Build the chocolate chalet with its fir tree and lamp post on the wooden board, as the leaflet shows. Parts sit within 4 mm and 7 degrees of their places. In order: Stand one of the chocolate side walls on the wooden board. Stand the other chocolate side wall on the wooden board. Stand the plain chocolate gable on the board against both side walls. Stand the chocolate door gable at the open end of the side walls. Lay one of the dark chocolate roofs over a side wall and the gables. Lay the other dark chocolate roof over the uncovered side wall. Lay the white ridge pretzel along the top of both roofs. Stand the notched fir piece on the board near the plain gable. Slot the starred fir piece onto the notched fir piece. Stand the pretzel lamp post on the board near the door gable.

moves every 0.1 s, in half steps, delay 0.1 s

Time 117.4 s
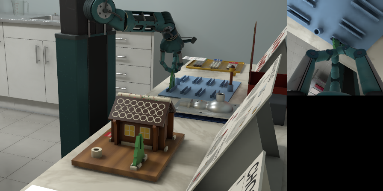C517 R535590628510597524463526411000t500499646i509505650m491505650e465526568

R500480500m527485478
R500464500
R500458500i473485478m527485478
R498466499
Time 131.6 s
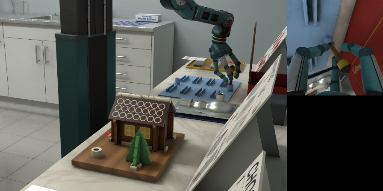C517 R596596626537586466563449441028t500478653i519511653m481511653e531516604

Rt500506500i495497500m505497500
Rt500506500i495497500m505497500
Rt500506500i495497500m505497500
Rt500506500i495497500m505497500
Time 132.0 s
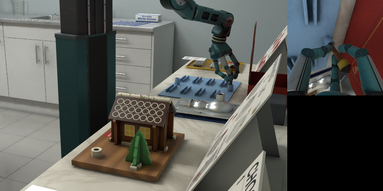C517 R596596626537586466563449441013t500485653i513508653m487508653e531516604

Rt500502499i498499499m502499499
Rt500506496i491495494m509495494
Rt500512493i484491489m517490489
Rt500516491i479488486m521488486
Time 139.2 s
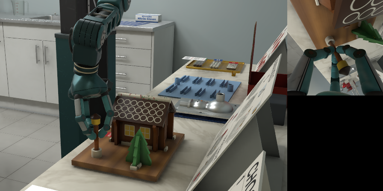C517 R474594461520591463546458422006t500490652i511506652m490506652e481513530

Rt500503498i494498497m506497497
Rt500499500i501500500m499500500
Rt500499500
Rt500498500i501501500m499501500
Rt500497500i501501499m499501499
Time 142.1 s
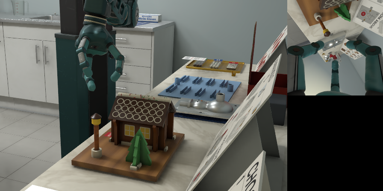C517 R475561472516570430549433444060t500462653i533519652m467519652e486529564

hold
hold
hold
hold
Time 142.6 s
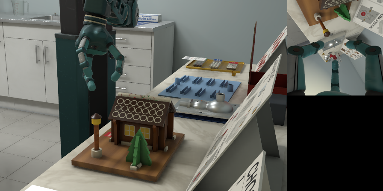C517 R475561472516570430549433444060t500462653i533519652m467519652e486529564

done
